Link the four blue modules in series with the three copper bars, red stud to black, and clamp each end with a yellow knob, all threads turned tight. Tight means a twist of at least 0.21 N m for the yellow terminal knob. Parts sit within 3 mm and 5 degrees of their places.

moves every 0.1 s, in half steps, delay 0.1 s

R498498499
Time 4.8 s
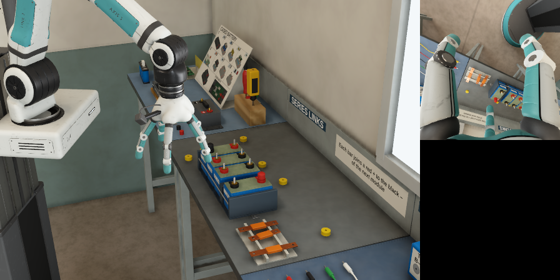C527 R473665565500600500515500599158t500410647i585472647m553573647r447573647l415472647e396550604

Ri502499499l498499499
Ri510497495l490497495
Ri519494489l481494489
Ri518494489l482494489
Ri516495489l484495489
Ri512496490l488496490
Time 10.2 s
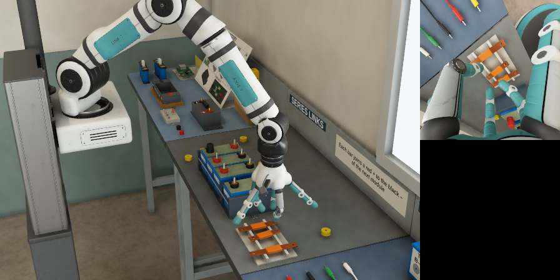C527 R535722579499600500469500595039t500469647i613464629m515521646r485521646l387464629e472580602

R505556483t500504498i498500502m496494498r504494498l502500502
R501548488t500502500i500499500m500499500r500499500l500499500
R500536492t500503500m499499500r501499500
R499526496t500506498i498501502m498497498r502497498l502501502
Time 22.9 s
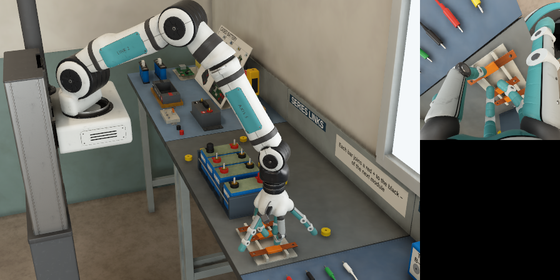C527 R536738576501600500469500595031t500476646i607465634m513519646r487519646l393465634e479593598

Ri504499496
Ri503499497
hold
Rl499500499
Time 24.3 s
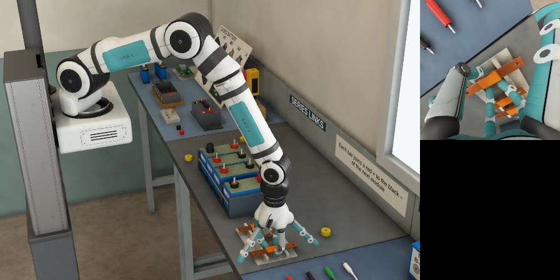C527 R537748575500600500468500595032t500476646i613463629m514520646r486520646l389464631e483601596

Rt500504500m497496500r503497500
Rt500504500m497496500r503497500
Rt500499500m499500500r503496500
Rt500501500m499499500r500499500
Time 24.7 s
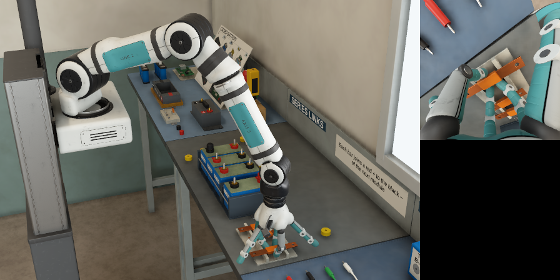C527 R537749575500600500468500595024t500480647i613463629m512516647r489517647l389464631e483602596

R498494501t500506497i498501502m497495497r502496498l500500499
R498478501500502500500t500512494i494502505m494492495r504494495l503501502
R496456505500506500500t500514493m493490494r506491494l505502505
R493428517500508500500i494502505l506502505
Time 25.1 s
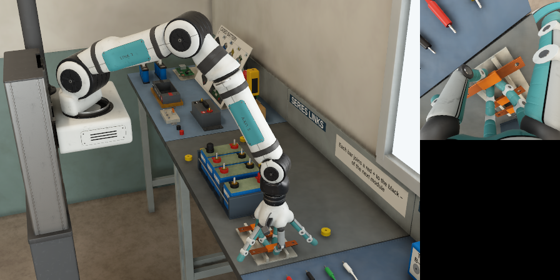C527 R536746575500600500470500595021t500481646i610464632m510515646r490515646l393465634e483600596

R489410532500512500500i494502505l505501503
R483408553500516500500i494502505l504501503
R480420573500518500500i494502504m496490494l504501503
R476436587500518500500i494502504r504491495l506502504
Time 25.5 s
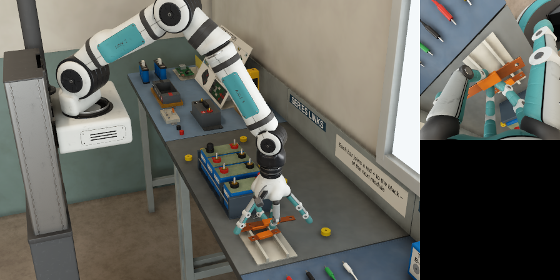C527 R534728584500600500479500598021t500481646i603467638m509515646r490515646l398467638e476586602

R474452595500518500500i494502504l503501502
R471466600502518501500i493502504m496490495
R470476604502520501500t500513493i494502504l501500500
R471484606502520501500
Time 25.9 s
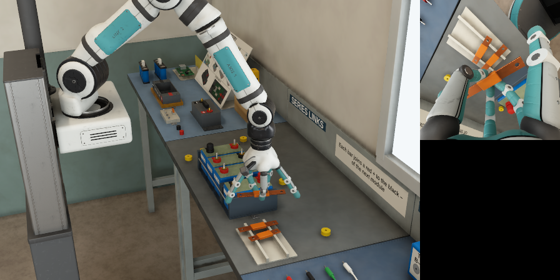C527 R529719605500600500493500600020t500481646i596469642m510515646r490515645l402468641e470574614

R471490606500518500500i496501502l502501501
R469494606500518500500i499500500l504502502
R469496606502520501500
R471500606502520501500i499500500m497490495r503491496l504501502
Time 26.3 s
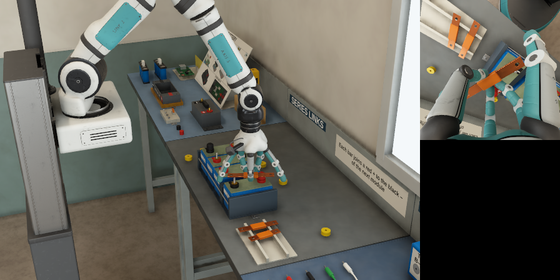C527 R523717628500600499508501600020t500481646i592470644m510515646r490515645l405469643e467570626

R471500604502518501500i497501501l504501502
R470502604502518501500
R470502604502520501500
R472506600502520501500
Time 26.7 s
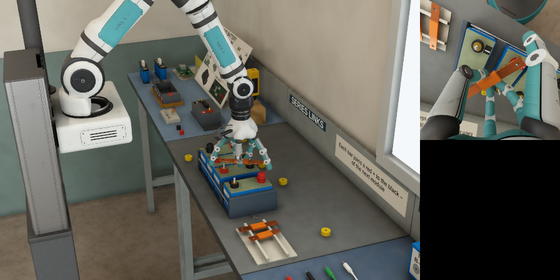C527 R516718651500600499522501598021t500481646i589471645m510515646r490515646l409470645e464568638

R475508591502518501500
R481510568502516501500
R487508540500512500500
R493508519500508500500
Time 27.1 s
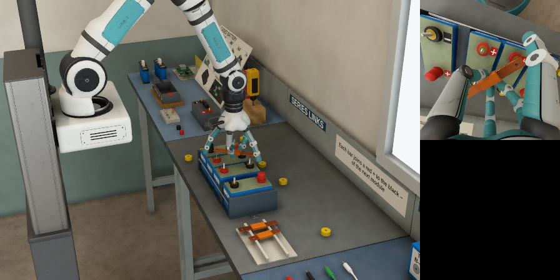C527 R512720669500600499535501594021t500481646i589471645m510515646r490515646l410471645e463570648

R496506507502506501500
hold
hold
hold
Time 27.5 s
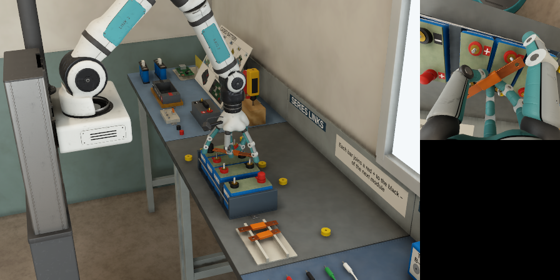C527 R511721671500600500538500593021t500481646i589471645m510515646r490515646l410471645e463571650

hold
Rm498489496l501500500
R502498494
hold
R499498496r502490496
hold
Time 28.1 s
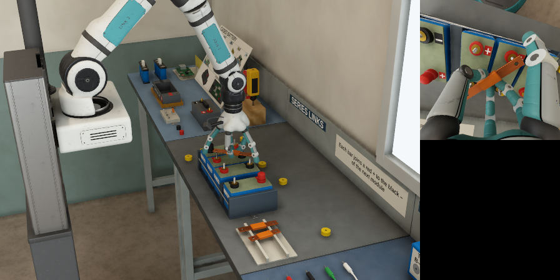C527 R512721670500600500538500593021t500481646i589471645m511515647r490515646l411471645e464571650

hold
hold
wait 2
R499500498
R499504498501502498500
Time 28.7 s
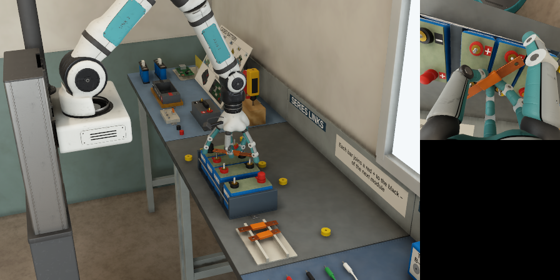C527 R512721670500600500538500593021t500481646i589471645m511515647r490515646l411471645e464571650

R498506499
R498508499
R499508498
R499508496
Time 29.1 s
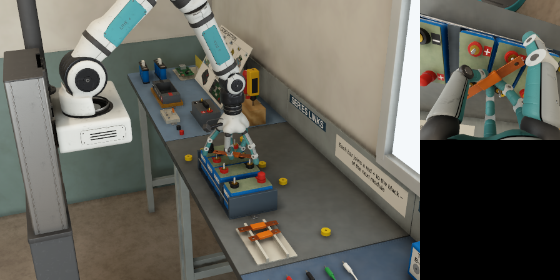C527 R512723671500600500539500592021t500481646i589471645m511515647r490515646l411471645e464572651

R499508498
R499508498
R501506498
R501506498
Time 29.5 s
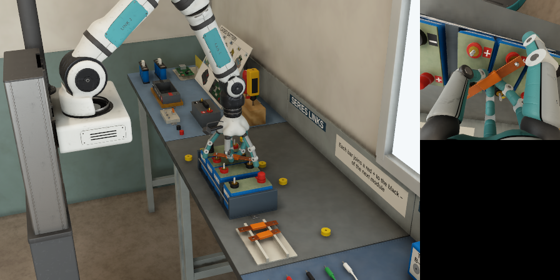C527 R512726671500600500539500592021t500481646i589471645m511515647r490515646l411471645e466573651

R499508498
R499508498
R499508498
R499508498
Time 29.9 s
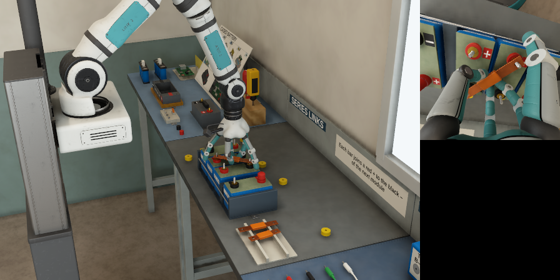C527 R512728671500600500539500592021t500481646i589471645m511515647r490515646l411471645e467575652

R499506498
hold
Rm497489495r501490495
hold
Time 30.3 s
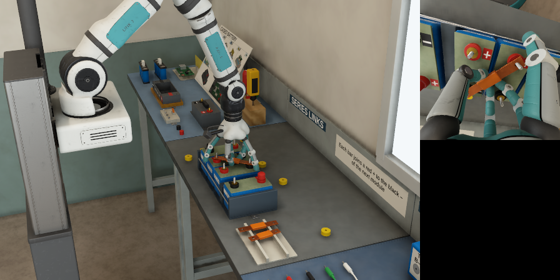C527 R512729671500600500539500592021t500481646i589471645m510514647r490515646l411471645e468576652

hold
R499500498t500507497m499495498r501495498
Rt500501500m501500500r500500501
Rt500499500r500501500
R499496496t500500499
R498480493500498500500t500500499m500500499
R500462484500496500500r499500500
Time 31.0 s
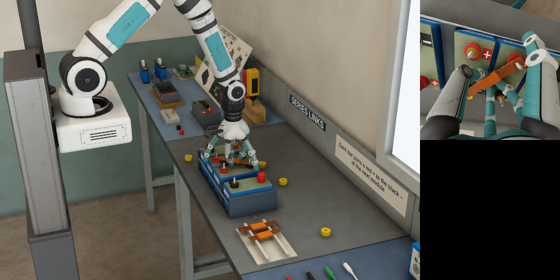C527 R512729671500600500539500592024t500479647i589471645m511516647r490516646l411471645e468576652

R507448458500492500500t500497500m503503500r497503500
R513446431500488500500t500494500i510497495m505506500r495505500l490497495
R518456412500484500500t500495500i513496492m504505500r496504500l484495491
R523470403500482500500i513496492l484495490
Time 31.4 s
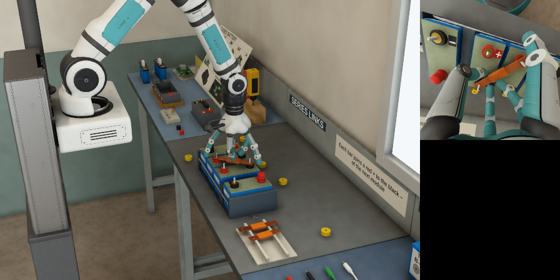C527 R513719663500600500533500594029t500477646i590470644m513518647r487518646l409470644e463569645

R524484399500482500500i513496491l488496491
R522492396500482500500l491497492
R522498396498482499500i508497494l493498494
R522502396498480499500i506498495
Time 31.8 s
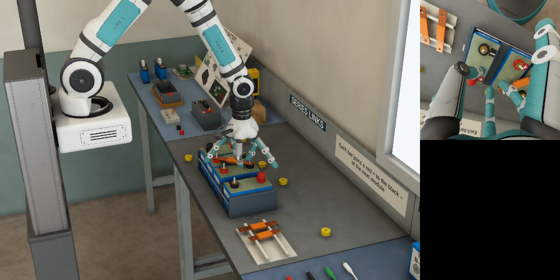C527 R518715641500600501520499598036t500474646i607465634m515521646r485521646l392465633e463567634

R522510398498480499500
R521522400498482499500
R520540406500482500500
R519554416500480500500
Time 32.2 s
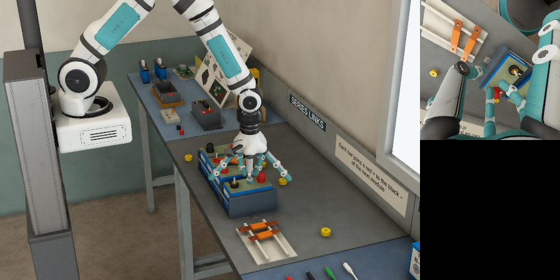C527 R523718619500600500506500600036t500474646i612463630m515521646r485521646l388464630e467570623

R513566437498480499500
R507572460499482498500
R501558480499484498500
R500538492498488499500
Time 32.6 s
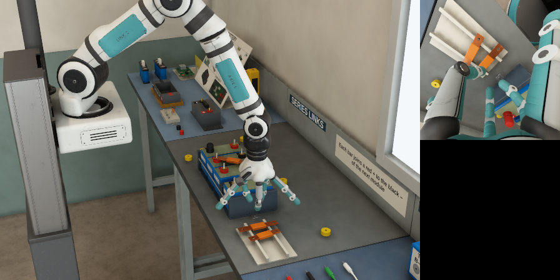C527 R527732605500600501491499600036t500474646i612463630m515521646r485521646l388464630e476581614

R498520499498492499500
R498510501501494498500
R498504499
R498500499500500500500
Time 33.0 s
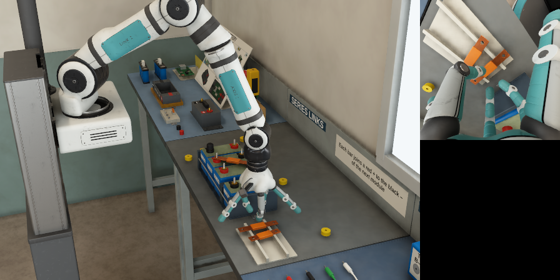C527 R527738604500600500484500599036t500474646i612463630m515521646r485521646l388464630e479585613

R500498500
hold
hold
hold
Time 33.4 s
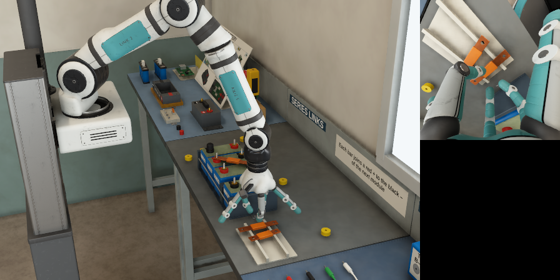C527 R527738604500600500484500599036t500474646i612463630m515521646r485521646l388464630e479586613

R498498501
hold
R498498501
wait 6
R496516499
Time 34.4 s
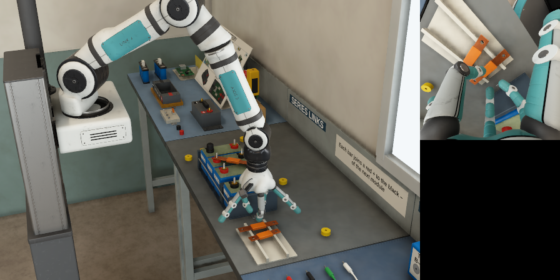C527 R527738604500600500484500599036t500474646i612463630m515521646r485521646l388464630e479586613

R496534499
R499542498
R498540499
R496528499
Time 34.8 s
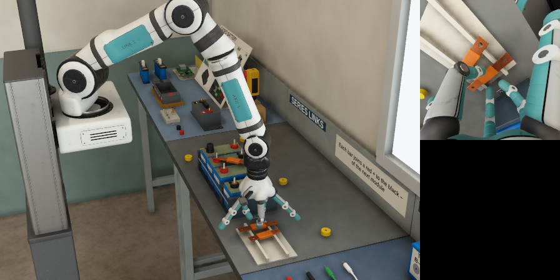C527 R527745604500600500484500599036t500474646i612463630m515521646r485521646l388464630e482590612

R498514499t500501500m499499500r501499500
R498506499t500504500m497496500r503496500
hold
Rt500504500m497496500r503496500
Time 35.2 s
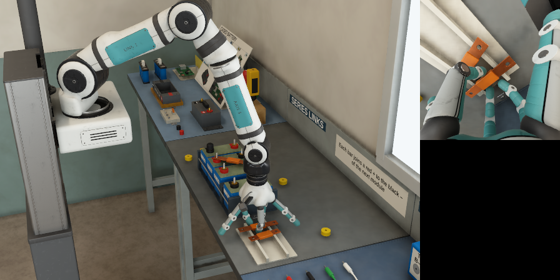C527 R527749604500600500484500599032t500476646i612463630m514520647r486519647l388464630e484594612

Rt500504500m497496500r503496500
Rt500502500m497496500r503496500
Rt500499500m497496500r500500499
Rm497496500r499500499
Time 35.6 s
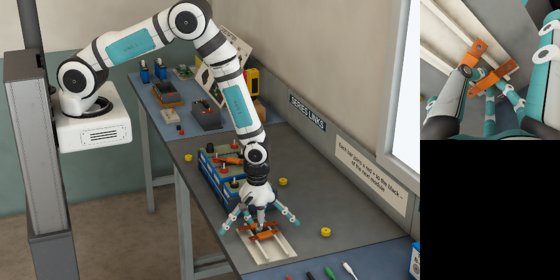C527 R527749604500600500484500599024t500479647i612463630m511515647r488516647l388464630e484594612

Rm497495500
Rt500504498m499498498r502497499
Rt500510496i498501502m497495496r505493497l504501503
R498496499500502500500t500515493i494502505m495492494r508490495l506502505
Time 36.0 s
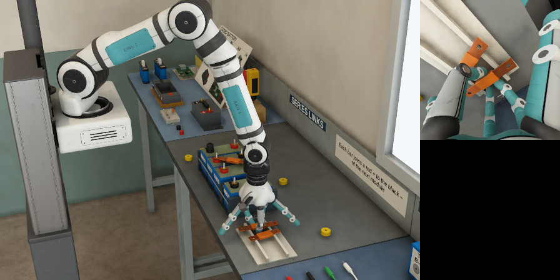C527 R527749604500600500484500599022t500477646i612463630m509513647r488516646l388464630e484594612

R498478499500508500500m494491494l506502505
R497454503500514500500i494502505r505491495l506502505
R493426509498528499500i494502505m495490494l506502505
R491406516500542500500i494502505m496490494l506502504
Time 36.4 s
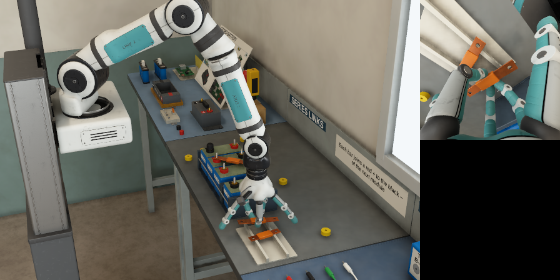C527 R527742605500600500492500600019t500480646i606466635m508514646r491515646l395466635e482590612

R483400533500554500500i494502504r503491495l506502504
R476406549500564500500i494502504m497490495l506502504
R468428570500568500500i495502503r503491495l507502504
R460450584502568501500i494502503l507502504
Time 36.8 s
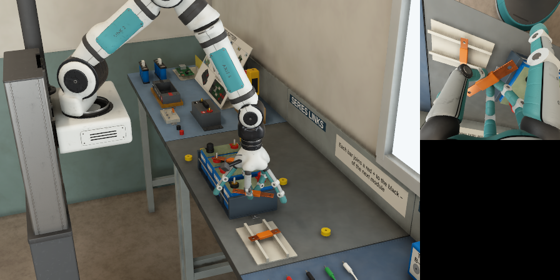C527 R523722613501600499534500594019t500480646i599468640m508513646r491514645l402468640e471574618

R455474596502568501500i495502503l507502504
R454492599502570501500i495502503l506502503
R455504596502570501500i495501502m498490495
R460508586500568500500
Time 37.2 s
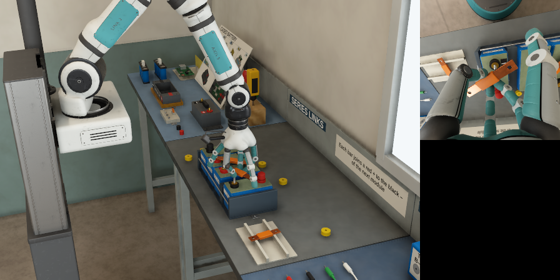C527 R514718634501600499576500565019t500480646i593470643m508513646r491514645l409470644e463567629

R470512564502560501500r502490496
R481514540502548501500i499501501m498490495
R489512516502534501500
R495508505502520501500
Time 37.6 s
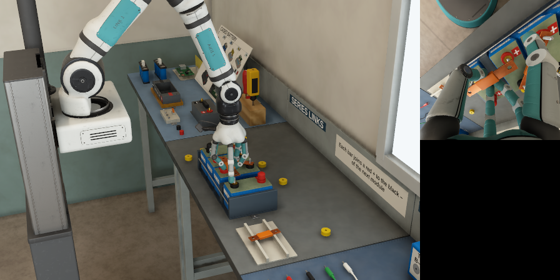C527 R508721646500600499595500530019t500479646i590471645m509513646r491514646l411471645e462567637

hold
R501500498500502500500
hold
hold
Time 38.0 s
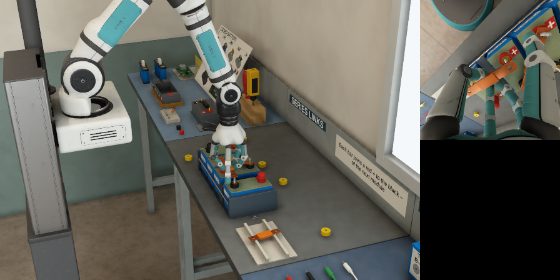C527 R508722647500600499597500524019t500479646i589471645m509513646r491514646l411471645e463568638

Rm499489495r502490495
hold
hold
hold
R497498497
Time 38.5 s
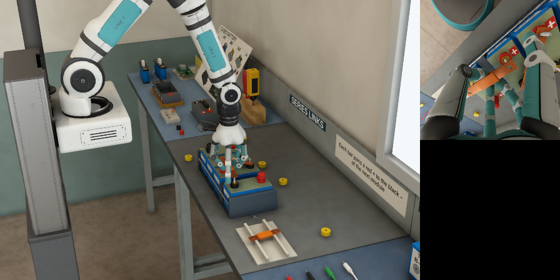C527 R508722647500600499597500524019t500479646i589471645m509512646r491514646l411471645e463568638

hold
R499498498r501489495
hold
hold
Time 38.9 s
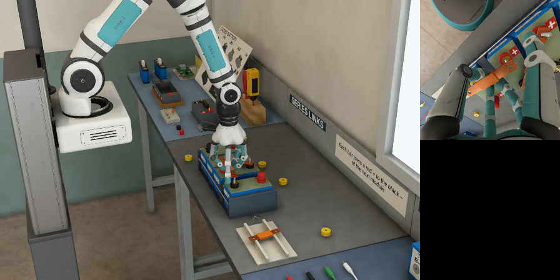C527 R508722647500600499597500524019t500479646i589471645m509512646r491513646l411471645e463568638

Rm500489496
R499498498
hold
hold
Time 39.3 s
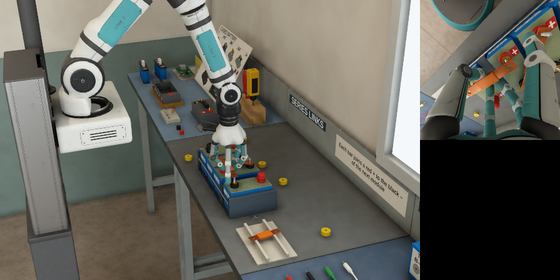C527 R508722646500600499597500524019t500479646i589471645m509512646r490513646l411471645e463568638

R498500499500498500500
R500504500502494499500
R502508501502494499500
R500508500
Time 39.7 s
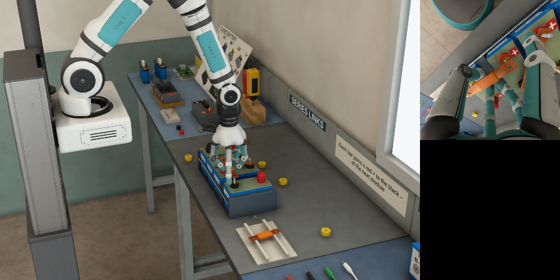C527 R508722647501600500596499526019t500479646i589471645m509512646r490513646l411471645e464568638

R498508499
R499508498m500490495r500489495
R499508498
R499506498
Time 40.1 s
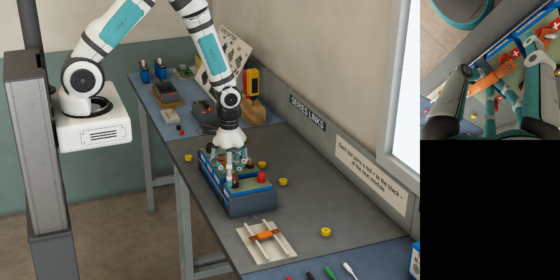C527 R508725647501600500596499527019t500479646i589471645m509512646r490513645l411471645e465569638

R499506498
R499508498
R498508499
R498508499
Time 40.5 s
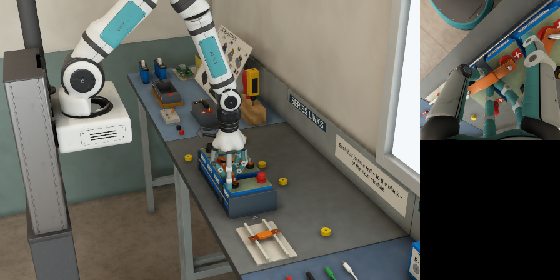C527 R508727647500600500596499527019t500478647i589471645m509512646r490513645l411471645e467571638

R499508498m502490496r500490496
R499508498
R499506498
hold
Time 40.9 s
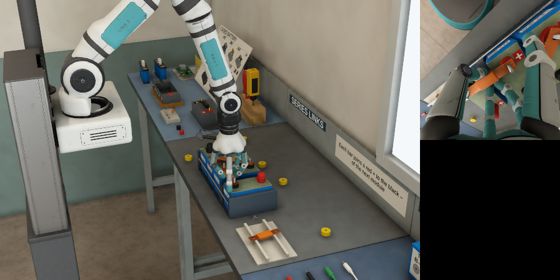C527 R508729647501600500596499527019t500478647i589471645m509512646r490513645l411471645e468572638

hold
Rt500510495m499494497r501493497
Rt500504498m500498499r500497499
R498502499t500499500m501500500r499500500
